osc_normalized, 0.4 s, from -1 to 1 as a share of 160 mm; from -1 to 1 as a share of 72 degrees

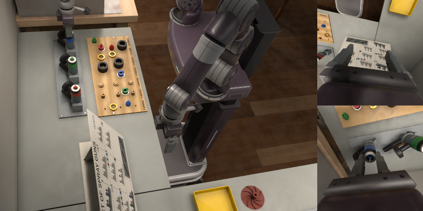R 545 -342 161, 0 0 -100, 0 100 0, 34. L 283 364 358, 0 1 -100, 0 100 1, 94. Base. Camera 563 840 1315, -25 -51 -82, -96 22 15

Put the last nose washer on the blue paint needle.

[0.004, -0.001, -0.040, 0.000, 0.000, 0.000, 0.38, 0.000, 0.000, 0.000, 0.000, 0.000, 0.000, -1.00, 0.000, 0.000, 0.000]
